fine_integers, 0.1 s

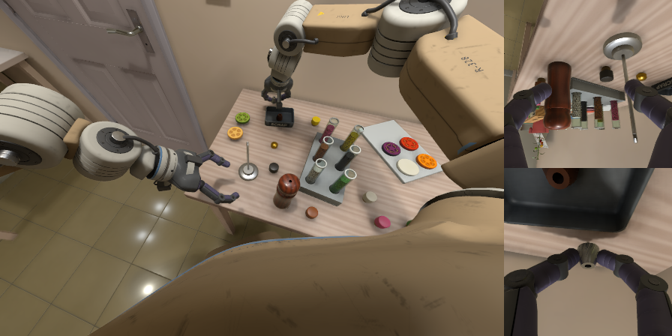R 606 -278 43, 46 -17 -87, 34 94 0, 15, tips 0 -16 146, 0 16 146. L 287 -25 101, 0 -67 -74, 100 -1 0, 74, tips 0 45 146, 0 -45 147. Base. Head -18 59. Camera 90 -21 472, 49 -16 -86, -30 -95 0
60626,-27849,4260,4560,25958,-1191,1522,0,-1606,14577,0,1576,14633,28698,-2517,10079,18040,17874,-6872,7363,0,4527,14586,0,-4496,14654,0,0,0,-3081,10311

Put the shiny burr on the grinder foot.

59351,-26904,7144,3374,26127,-869,46,0,-349,14088,0,-277,13893,28667,-2518,10052,18040,17883,-6866,7396,0,4517,14578,0,-4544,14652,6,-6,2,-3082,10294
